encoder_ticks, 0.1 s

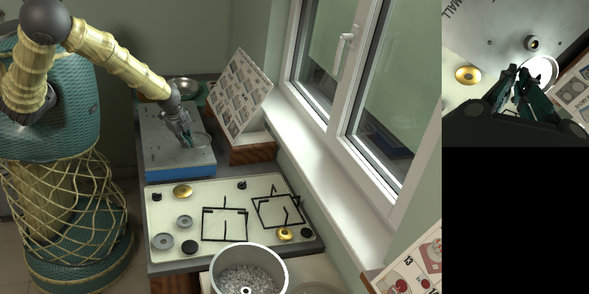R joints 146 24 31 127 -61 -25 100, 615 -54 163, 21 28 -94, 52 78 35, 8. Torso joints 554. Base. Camera 982 -1243 1006, -16 81 -57, 97 23 5
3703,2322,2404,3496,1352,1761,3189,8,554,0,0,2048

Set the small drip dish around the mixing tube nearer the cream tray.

3739,2280,2407,3548,1348,1799,3251,0,553,0,0,2048
